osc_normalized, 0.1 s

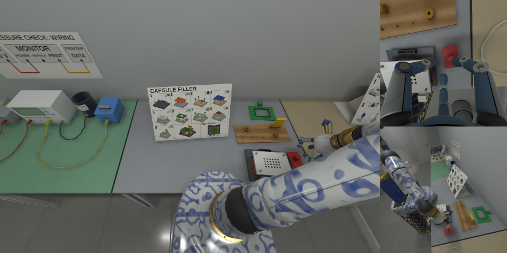R 313 -376 136, 30 2 -95, -59 -79 -20, 37, tips 0 -27 145, 23 13 145, -22 13 145. Base. Head 0 55. Camera 11 151 750, 57 0 -82, 0 -100 0

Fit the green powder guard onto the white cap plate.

[0.169, 0.020, 0.003, 0.043, -0.019, -0.092, 0.88, 0.000, 0.065, -0.028, -0.072, -0.047, -0.042, 0.072, -0.047, -0.042, 0.000, 0.000, 0.000, 0.000, 0.000]
